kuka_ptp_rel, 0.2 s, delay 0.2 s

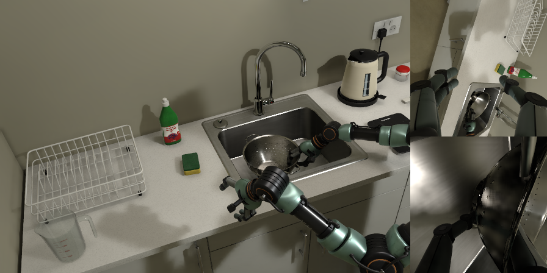R joints 17 3 64 21 -44 -30, 639 -216 810, 60 20 -77, 73 27 63, 0, tips 0 -8 145, 12 6 146, -12 6 146. L joints 30 23 96 36 -85 163, 665 306 1110, 61 -24 -75, 69 -30 66, 74, tips 0 47 145, 12 -45 146, -12 -45 147. Torso joints 825. Camera 276 1029 2021, 41 -66 -62, -88 -45 -10

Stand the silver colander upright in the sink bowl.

R: PTP_REL {A1 0.27, A2 -0.15, A3 -1.22, A4 0.18, A5 0.90, A6 -0.45}
L: GRIP(74.5)
